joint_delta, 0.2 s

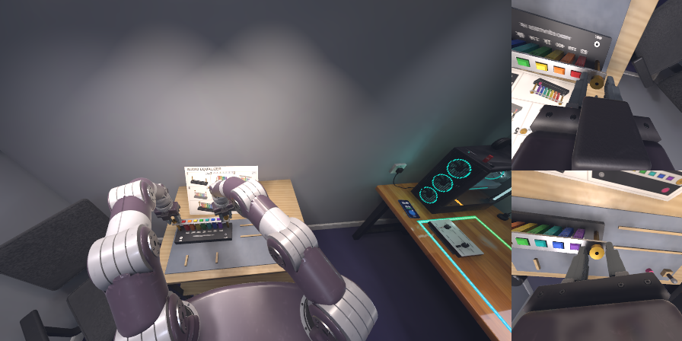R joints -34 70 6 58 -1 47 -162, 502 106 146, 0 -2 -100, 29 -96 2, 34. L joints 21 47 37 56 0 39 162, 504 364 146, -1 0 -100, -6 100 0, 34. Torso joints 900. Base. Camera 26 -4 930, 71 -6 -70, -9 -100 0

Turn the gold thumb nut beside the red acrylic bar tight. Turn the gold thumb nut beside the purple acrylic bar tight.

R499500500498499501569488 L500501499500500500433488 B500500500
